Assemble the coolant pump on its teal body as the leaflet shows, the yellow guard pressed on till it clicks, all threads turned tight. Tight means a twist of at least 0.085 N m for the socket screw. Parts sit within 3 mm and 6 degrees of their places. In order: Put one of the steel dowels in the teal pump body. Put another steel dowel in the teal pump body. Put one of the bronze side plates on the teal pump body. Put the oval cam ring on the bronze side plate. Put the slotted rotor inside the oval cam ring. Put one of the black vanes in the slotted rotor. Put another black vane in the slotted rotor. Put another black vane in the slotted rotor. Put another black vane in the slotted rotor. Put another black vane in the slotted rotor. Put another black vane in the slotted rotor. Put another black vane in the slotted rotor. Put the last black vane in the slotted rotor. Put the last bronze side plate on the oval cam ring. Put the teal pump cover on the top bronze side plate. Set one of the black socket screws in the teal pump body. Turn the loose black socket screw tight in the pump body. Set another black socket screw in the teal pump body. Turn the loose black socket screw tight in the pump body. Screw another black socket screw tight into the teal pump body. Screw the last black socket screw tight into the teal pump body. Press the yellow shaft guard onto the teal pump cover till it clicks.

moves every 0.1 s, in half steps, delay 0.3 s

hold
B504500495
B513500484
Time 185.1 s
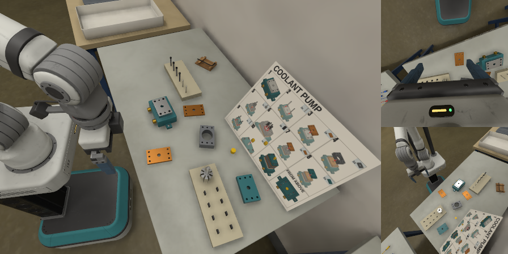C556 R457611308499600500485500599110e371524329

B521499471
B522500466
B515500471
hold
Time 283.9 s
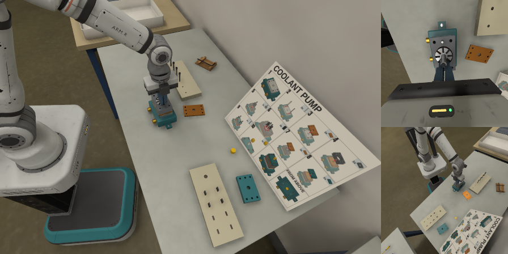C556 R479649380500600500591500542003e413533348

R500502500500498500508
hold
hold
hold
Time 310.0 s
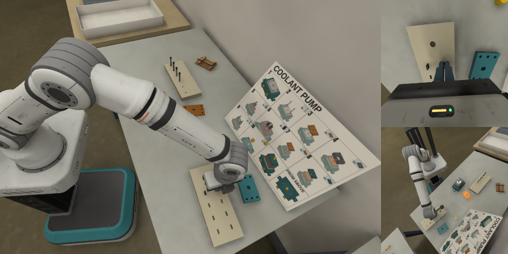C556 R531667302500600500595500530003e452561316

R492414512500490500500
R484398524500486500500
R472394542500482500500
R460402560500478500500
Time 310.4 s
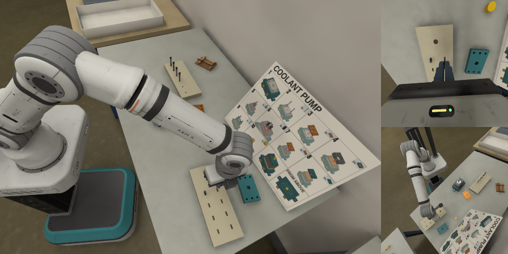C556 R530655303500600500594500533003e448557317

R446418576500476502500
R438436586500476502500
R433452594502476502500
R431462600502474502500
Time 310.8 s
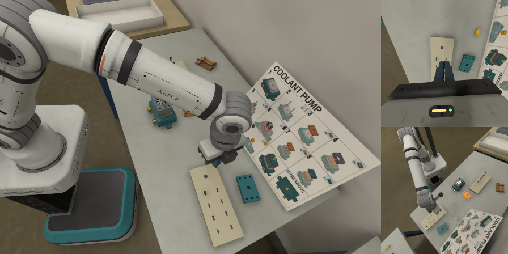C556 R523633313501600499588499547003e437546322

R429468602500474500500
R427470602500472500500
R427472602502472502500
R429472602502474502500
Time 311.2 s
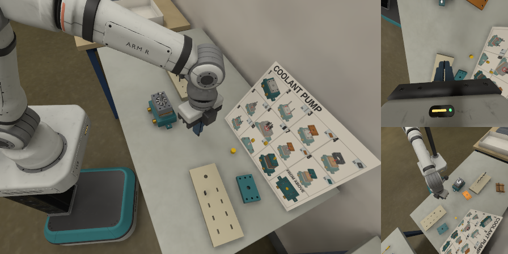C556 R509622334500600500578500563003e422536330

R429472604500474500500
R427474604500474500500
R429490600502474502500
R435510596502476502500
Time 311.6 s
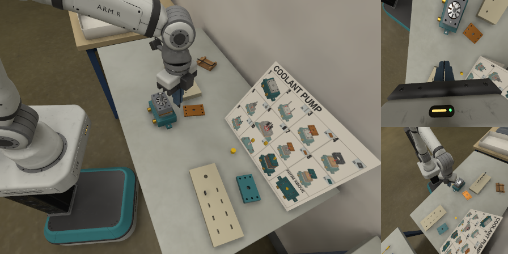C556 R493616356501600499564500577003e408530336

R446538582502480502500
R456562564500482500500
R470588544500482500500
R482604528502484500500
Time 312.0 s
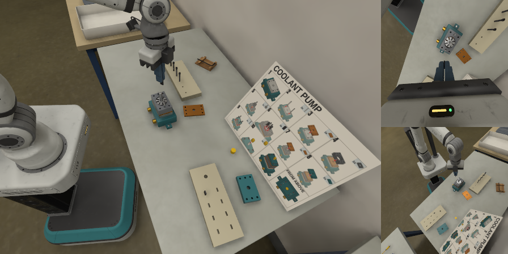C556 R478616377501600500548500588003e398527340

R492596512502486500500
R498576502500490500500
R498550500
R498530500500498500500
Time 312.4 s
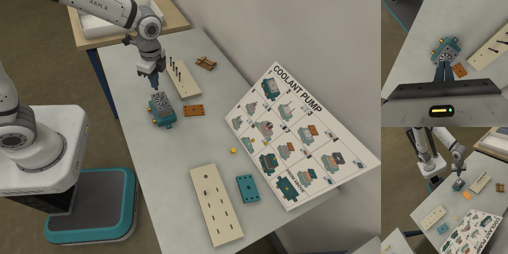C556 R472635385500600500537500593003e401529345

hold
R500502500
hold
hold
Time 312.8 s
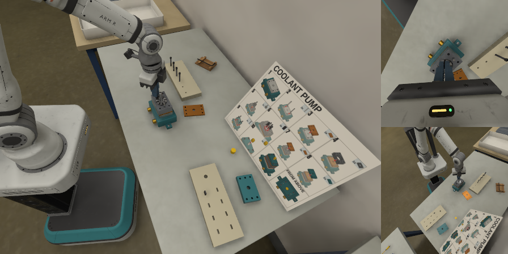C556 R472645385500600500533500594003e407531348

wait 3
R500502498498500494500
R500506496494500484500
R500508498492500478500
R500506500496500484500
R500506500
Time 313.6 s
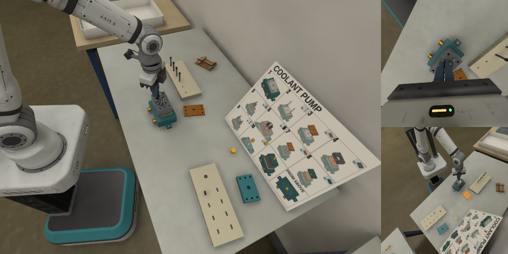C556 R472645385502600499533500594003e406531348

R500504500
R500502502
hold
R500504504
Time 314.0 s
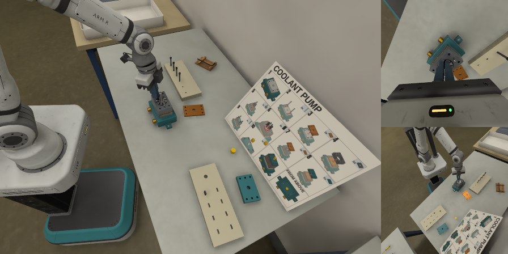C556 R472647385513599496533500594003e404530348

R498504502
R496506502500500502500
R496506500502500508500
R498508500504500514500
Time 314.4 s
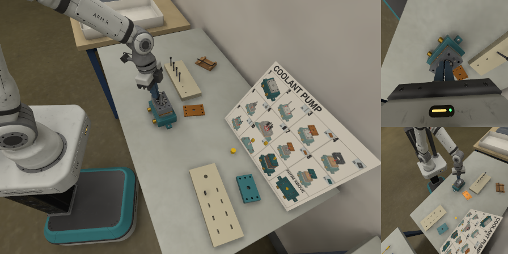C556 R472647385513599496533500594003e404530349

R500508498504500512500
hold
R498508500
hold
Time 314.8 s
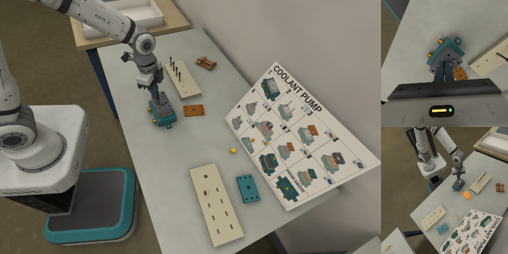C556 R472647385509600497533500594003e405531349

hold
hold
R500498498502500508500
R502488498504500514500
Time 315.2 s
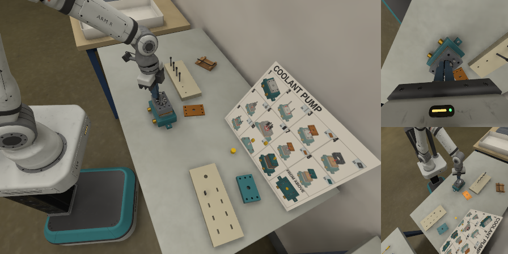C556 R472647385507600498533500594003e406531349

R504488498504500512500
hold
hold
hold
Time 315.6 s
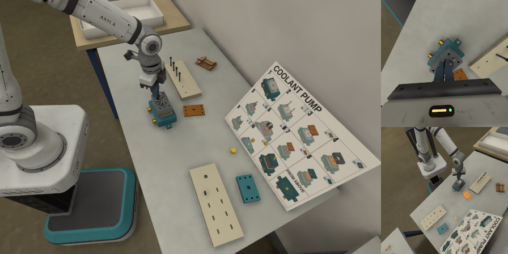C556 R473645385501600500533500594003e407531348

hold
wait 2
R500502500498500494500
R500506498494500482500
R498506498492500478500
